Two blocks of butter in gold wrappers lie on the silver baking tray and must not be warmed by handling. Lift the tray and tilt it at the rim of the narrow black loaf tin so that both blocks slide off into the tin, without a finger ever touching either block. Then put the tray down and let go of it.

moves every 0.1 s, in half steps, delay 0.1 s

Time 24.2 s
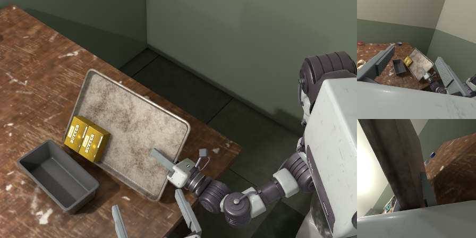C549 R490773457421483559539560569021e601763432 L494677356465507594594507534104e561705257

R496452492
R496454492508500514500
R495454490
R494458487508500514500
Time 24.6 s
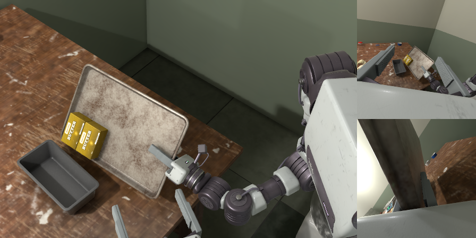C549 R489766455421483559540559570021e602763433 L494677356465507594594507534104e561705257

R493462485
R491468484508500514500
R488474481508500514500
R487480478508500514500
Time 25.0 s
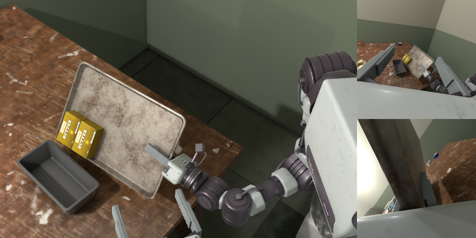C549 R487761451421483559540559570021e600764432 L494677356465507593594507534104e561705257

R489484479
R493486485509500512500
R495486490508500514500
R498488495509500516500
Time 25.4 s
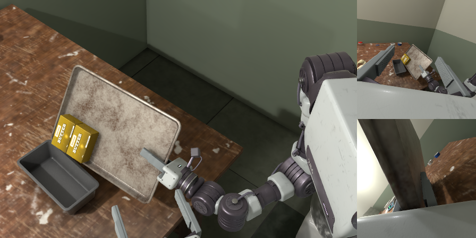C549 R484760447421483559540558571021e597764429 L493677356465507593594507534104e561705257

R501488498
L504498501
hold
hold
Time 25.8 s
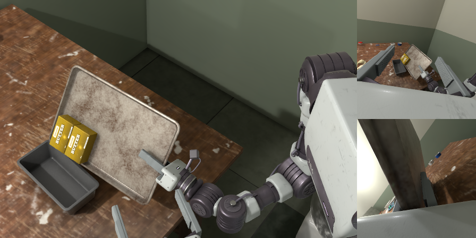C549 R483760446421482558539557572021e595764428 L493677356465507593594507534104e561705257

hold
hold
R505484504
R507482505
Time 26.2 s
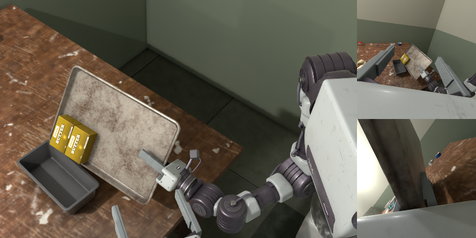C549 R483760446421482558539557572021e596764428 L494677356465507593594507534104e561705257

hold
hold
hold
R501486496510502512500
R496486492514502509500
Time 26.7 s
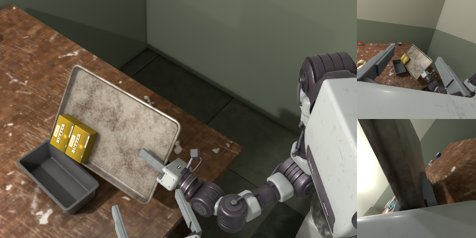C549 R483760447421481558539557572021e596764428 L494677356465507594594507534104e561705257

R493484485517500506500
R490486481520498503500
R490484481522500504500
R491482484522502504500
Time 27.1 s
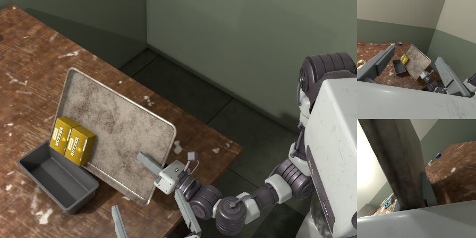C549 R481760443420482557542550576021e594764427 L493677356465507593594507534104e561705257

R493482485518500502500
R495482490518500504500
R495482490518502504500
R493482489518502504500
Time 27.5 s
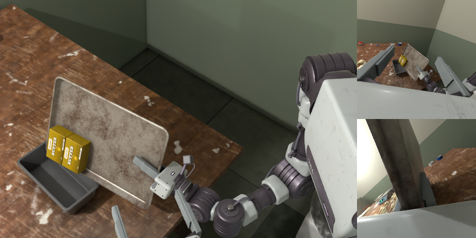C549 R479758440419480555545539580018e592764427 L494677355465507594594507534104e561705257

R493484489516500504500
R493484489516500504500
R495486490513500505500
R498488493511500506500
